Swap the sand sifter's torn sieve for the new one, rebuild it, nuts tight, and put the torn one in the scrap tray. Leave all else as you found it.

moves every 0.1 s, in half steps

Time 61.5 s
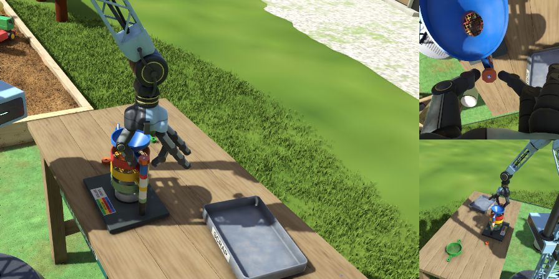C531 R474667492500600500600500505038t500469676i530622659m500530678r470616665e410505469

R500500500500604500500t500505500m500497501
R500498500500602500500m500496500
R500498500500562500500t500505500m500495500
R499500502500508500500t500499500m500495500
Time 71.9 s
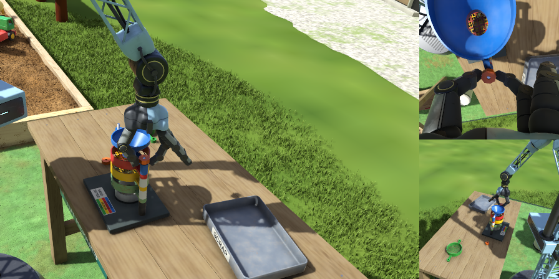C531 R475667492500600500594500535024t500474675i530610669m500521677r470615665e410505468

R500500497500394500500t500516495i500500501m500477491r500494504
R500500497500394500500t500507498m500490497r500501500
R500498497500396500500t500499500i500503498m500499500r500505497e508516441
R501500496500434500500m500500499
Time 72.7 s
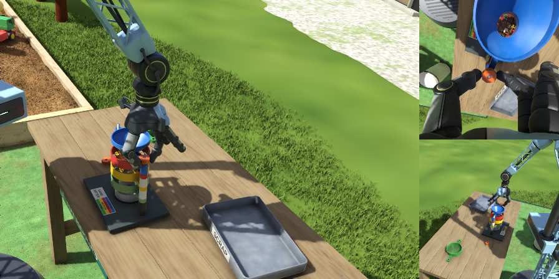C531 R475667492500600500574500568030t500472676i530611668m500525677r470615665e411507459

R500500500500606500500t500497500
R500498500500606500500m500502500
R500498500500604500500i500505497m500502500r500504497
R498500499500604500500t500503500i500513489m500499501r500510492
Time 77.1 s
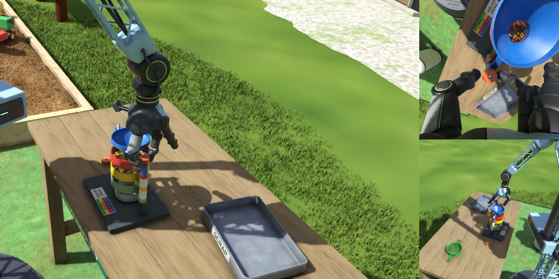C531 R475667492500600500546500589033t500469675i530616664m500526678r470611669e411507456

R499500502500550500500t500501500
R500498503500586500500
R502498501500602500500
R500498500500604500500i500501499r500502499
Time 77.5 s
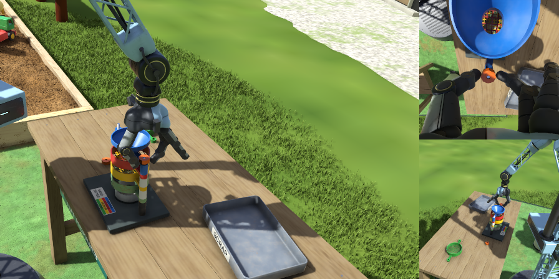C531 R475667492500600500590500544032t500470675i530616664m500526677r470611669e410506464

R498498499500604500500t500499500i500504497m500503501r500507495
R500500500500604500500i500509493m500502501r500514488
R500500500500604500500t500503500m500498501e496494540
R500500500500604500500
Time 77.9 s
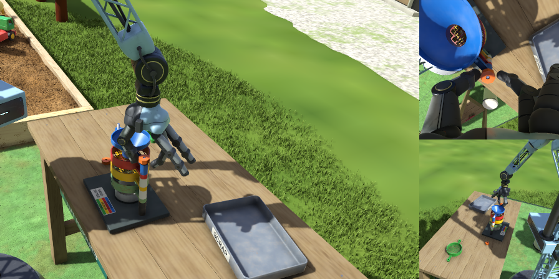C531 R475667492500600501595501468033t500470675i530624657m500526678r470623659e409504473

R500498500498566499500t500499501
R502498501498514499500t500499500m500499500r500501499
R500500500500460500500t500505499i500498501m500493498r500498502
R500502497500418500500t500513496i500495504m500482494r500495505
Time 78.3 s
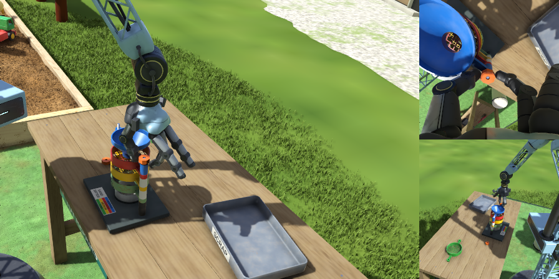C531 R475667492500600500595500469028t500471676i530623659m500522677r470624657e409504476

R498500499500398500500t500520494i500492507m500473489r500493506
R498500499500394500500t500519493i500492506r500492506
R500500497500394500500t500519493i500494505m500474489r500492506
R500500497500394500500i500494504r500492506
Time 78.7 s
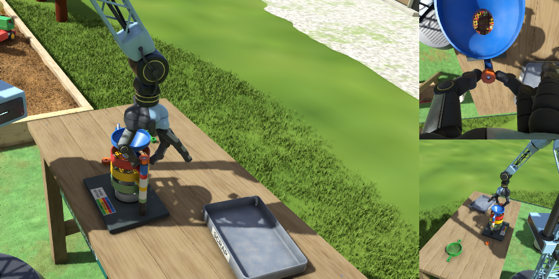C531 R475667492500600500589500545025t500473675i530612667m500521677r470615665e410505466

R501500498500394500500t500510497i500499501m500485495r500497502
R501500496499394502500t500501500i500503498m500498500r500503498
R501500496500414500500t500499500m500501500r500505496
R502500497502462501500t500499500
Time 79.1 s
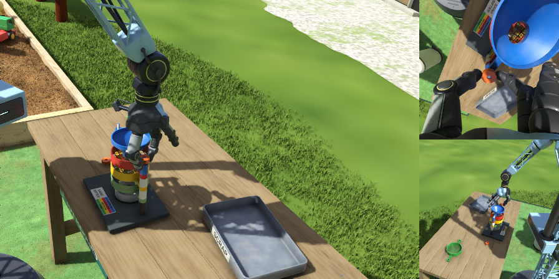C531 R475667492500600500542500591028t500472675i530614666m500524678r470616664e411507456

R501500498500518500500t500498500
R500500500500566500500t500498500m500499499
R499498502500594500500t500497500m500501499
R498498499500604500500t500498500m500502500
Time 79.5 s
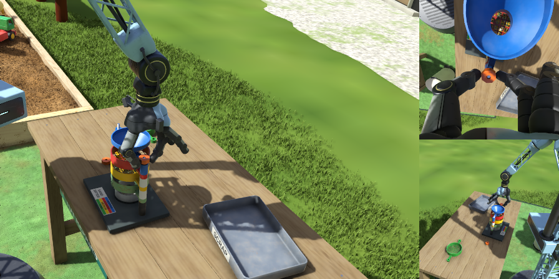C531 R475667492500600500581500558031t500470675i530614666m500525677r470617663e411506461

R500500500500606500500t500499500m500502500
R500500500500604500500e494494541
R500498500500604500500t500501500i500510491m500501501r500508494
R498498499500604500500t500504500m500497501
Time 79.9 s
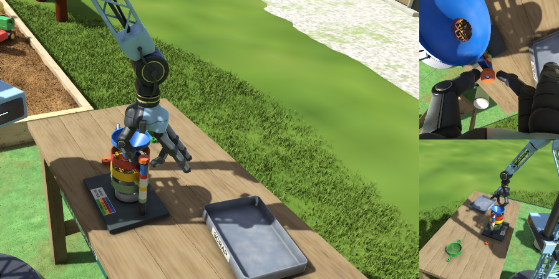C531 R475667492500600500599500483033t500470675i530617664m500526677r470621660e409504471

R499498502500598500500m500497501
R500500500498556499500t500499500m500496500
R501500498498504499500t500503499i500505495m500496498r500499500
R500500500500450500500t500510497i500502498m500486495r500497503
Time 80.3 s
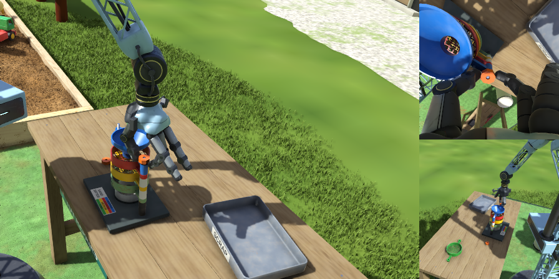C531 R475667492500600500590500457028t500471676i530619662m500522677r470622659e408504477

R500500500500412500500t500517494i500498501m500477490r500493506
R501500498500396500500t500518494i500495504m500475489r500492506
R500500497500394500500t500519494i500495504m500474489r500491507
R500500497500394500500i500496503r500492506
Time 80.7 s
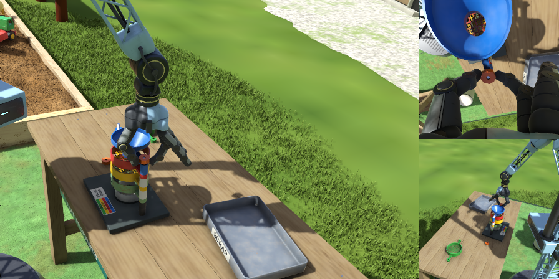C531 R475667492500600500595500531024t500473675i530611668m500521677r470614666e410505468

R500500497500394500500t500517494m500476490r500493505
R500500497500396500500t500508498i500499500m500488496r500498501
R501500496500396500500t500499500i500501499m500499500r500504497
R501500496500424500500m500500499
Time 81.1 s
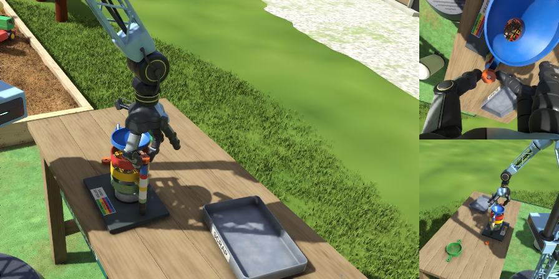C531 R475667492501600500547500588027t500473675i530610669m500523677r470612668e411507458

R502500497500474500500t500498500i500501500m500500499
R501500498499528502500t500498500i500499501m500499499
R500500500500574500500t500498500i500499501m500499500
R499500502500598500500t500497500i500501499m500501500
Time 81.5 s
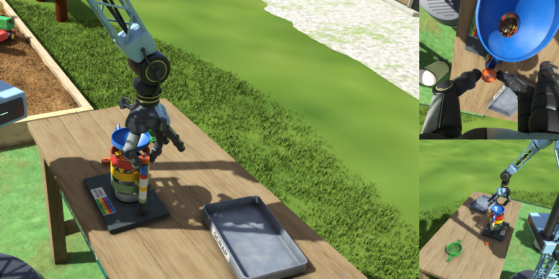C531 R475667492500600500571500570030t500471675i530610669m500524677r470614666e411507459

R497500500500606500500t500499500m500501500
R500498500500606500500i500501499
R500498500500604500500i500505496m500502500r500502498
R500500500500604500500t500501501i500517486m500500501r500510491
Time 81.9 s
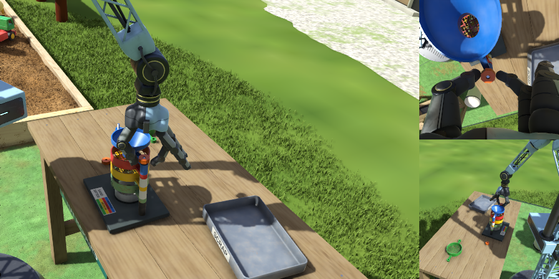C531 R475667492500600500600500499032t500470675i530608670m500526677r470615665e409505470

R500500500500604500500t500504501m500497501e495494539
R500498500500592500500i500515488m500497501
Rt500501500m500501500
R500500500498492499500t500505498i500505496m500494498r500499501
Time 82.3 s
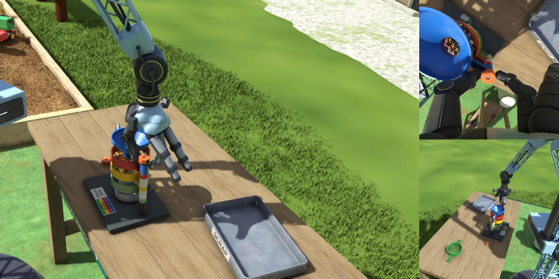C531 R475667492499600500587501451030t500471677i530622659m500524678r470624657e409504477

R500500500498440499500t500512496i500498501m500484494r500496504
R500500500500408500500t500518493i500493506m500474489r500493506
R500500497500396500500t500518493i500492506m500475489r500492506
R500500497500394500500t500520493i500492506m500474489r500492506
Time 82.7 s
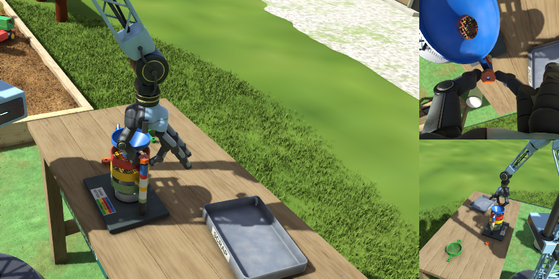C531 R475667492500600500599500515024t500473675i530616664m500521677r470617663e409504470

R500498497500394500500i500492506r500492506
R500498497502394501500t500516495i500494504m500478491r500494504
R501498496502394501500t500506498i500499500m500490497r500499500
R502498497500396500500t500499500i500504497m500499500r500505497
